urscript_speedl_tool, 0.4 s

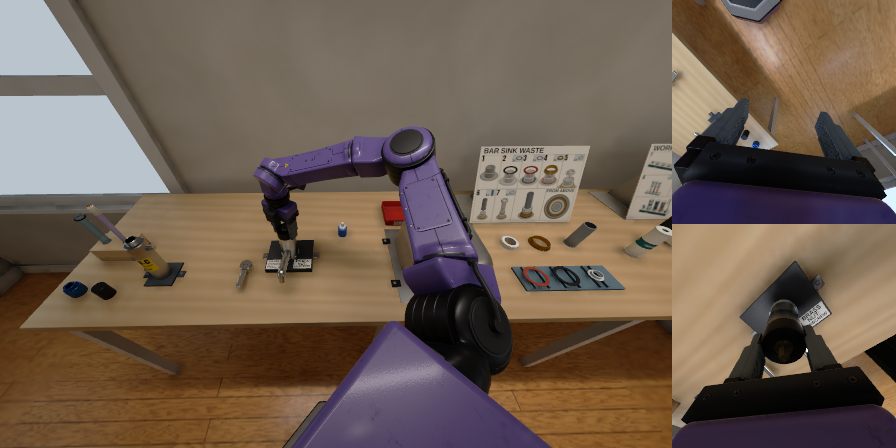R -162 530 490, 0 100 0, 87 0 -49, 54. L -545 266 -37, 0 100 0, -69 0 -73, 94. Base. Head -46 45. Camera 665, 0 71 70, 100 0 0

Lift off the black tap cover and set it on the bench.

speedl(in_tool([-0.009, 0.028, -0.127, 0.00, 0.00, 0.07]), a=5) # right
rq_move(135) # right
speedl(in_tool([0.000, 0.000, 0.000, 0.00, 0.00, 0.00]), a=5) # left
rq_move(0) # left
set_base([0.000, 0.000, 0.000])
set_head([0.00, 0.00])
